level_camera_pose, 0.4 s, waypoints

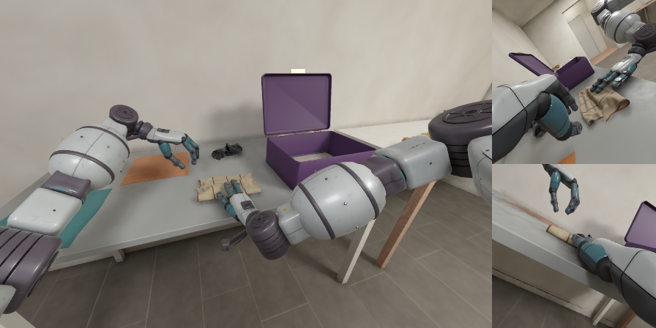R -40 473 483, -21 87 45, -22 -49 84, 36, tips 72 128 91, 37 177 119, 7 191 123. L -232 321 622, 34 94 8, -92 35 -20, 28, tips 21 -34 153, 29 -82 154, 6 -83 155. Base. Head -16 28. Camera 1215, 0 47 88, 100 0 0
R490618371479587545478451584036t500500500i500500500m500500500 L442580405534594508408535480028t500500500i500500500m500500500 B500500500 E500500

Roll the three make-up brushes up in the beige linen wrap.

R489619373479587545478451584034i500499501m500497504 L442580406534594508408535480028m500501500
